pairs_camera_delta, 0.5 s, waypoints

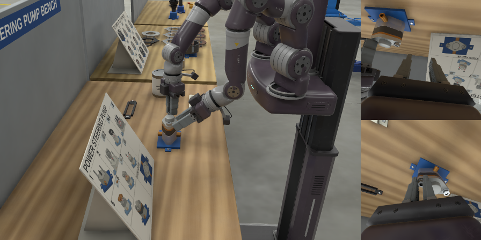R -32 -35 1411, -3 89 46, 56 40 -73, 15. L -4 8 1237, -76 49 43, -20 45 -87, 45. Base. Camera 729, 2 -89 -46

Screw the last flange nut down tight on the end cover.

R: position x=-2 y=+0 z=+1 rotation rx=-0.3 ry=-5.5 rz=-3.2 grip=+15 | L: position x=-1 y=+0 z=+1 rotation rx=-0.1 ry=+0.0 rz=+0.0 | base forward=+0 left=+0 turn_left=+0.0
